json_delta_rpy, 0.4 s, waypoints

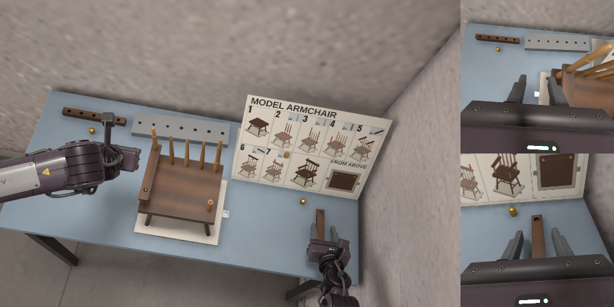R 736 -316 35, 82 25 -52, 29 -96 0, 49. L 617 257 285, 55 15 -82, 26 -97 0, 38. Base. Camera 279 -71 1191, 44 9 -89, 39 -91 10

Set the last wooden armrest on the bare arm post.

{"right": {"position": {"x": 9.1, "y": 2.5, "z": -17.3}, "rotation": {"roll": 0.0, "pitch": -0.1, "yaw": -0.1}}, "left": {"position": {"x": -0.3, "y": 0.0, "z": 0.2}, "rotation": {"roll": 0.2, "pitch": -0.3, "yaw": 0.4}, "grip": 0.33}, "base": {"forward": 0.4, "left": 0.5, "turn_left": 0.0}}
